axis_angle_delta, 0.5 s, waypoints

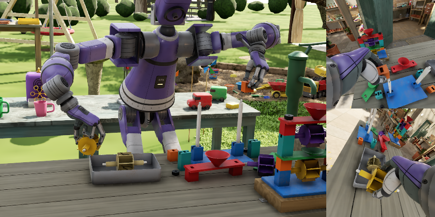R 512 -454 126, -5 3 -100, 49 87 0, 57, tips 14 7 124, 24 82 125, 6 75 125, -10 43 56. L 517 176 305, 1 -41 -91, -100 -3 0, 25, tips 15 -27 124, 24 -66 125, 6 -67 125, -10 -43 55. Base. Camera 2040 -818 665, -89 37 -25, 38 93 4

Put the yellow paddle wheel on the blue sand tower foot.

right position: 0.0 0.0 0.0; gripper: 4.2; thumb: 0.1 2.1 -0.1; index: -0.1 -1.1 -0.1; middle: 0.0 -0.9 -0.2; ring: 0.0 0.0 0.0
left position: 0.0 0.0 0.0; gripper: 1.0; thumb: 0.3 -2.0 -0.6; index: -0.1 1.0 -0.2; middle: 0.0 0.9 -0.3; ring: 0.0 0.0 0.0
base: -0.4 5.7 -2.4
